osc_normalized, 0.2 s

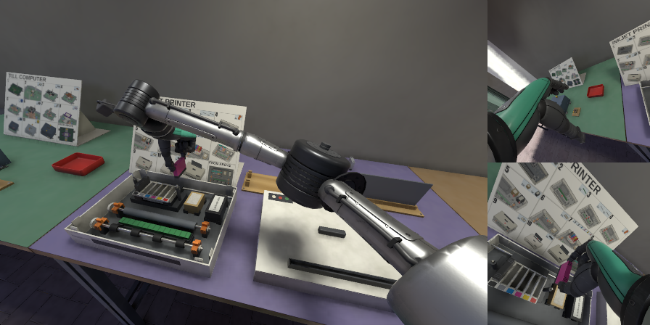R 629 -2 147, 1 0 -100, 85 -53 1, 30, tips 14 15 124, 15 74 125, 6 45 62, -10 43 56, -22 42 51. L 532 395 375, 34 1 -94, -94 -1 -34, 96, tips 15 12 123, 21 -106 124, 4 -106 125, -13 -107 122, -28 -104 102. Base. Camera 170 -30 438, 77 -30 -56, -32 -94 6

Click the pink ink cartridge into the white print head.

[0.035, 0.260, -0.063, 0.000, 0.000, 0.000, 0.69, 0.000, 0.000, 0.000, 0.000, 0.000, 0.000, 0.000, 0.000, 0.000, 0.000, 0.000, 0.000, 0.000, 0.000, 0.000, 0.000, 0.000, 0.000, 0.000, 0.000, 0.000, -1.00, 0.000, 0.000, 0.000, 0.000, 0.000, 0.000, 0.000, 0.000, 0.000, 0.000, 0.000, 0.000, 0.000, 0.000, 0.000, 0.000, 0.000, 0.000]
